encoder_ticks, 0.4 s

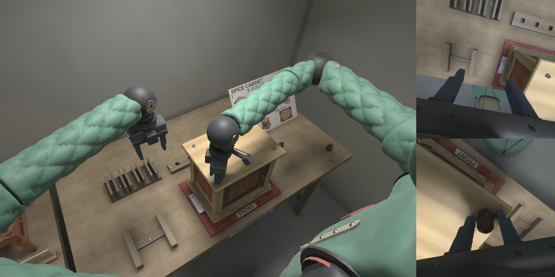R joints 84 22 -89 128 83 -92 58, 497 84 310, 1 1 -100, -74 67 0, 39. L joints 100 56 -100 121 94 -86 -115, 658 242 371, -1 0 -100, 1 -100 0, 70. Torso joints 735. Base. Camera 128 362 998, 57 -36 -74, -53 -85 1
3000,2300,1031,3502,2994,1004,2705,39,3191,2687,912,3425,3120,1070,735,70,735,0,0,2048

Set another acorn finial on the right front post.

3009,2299,1043,3504,3010,996,2707,44,3191,2687,912,3425,3119,1070,735,70,735,0,0,2048
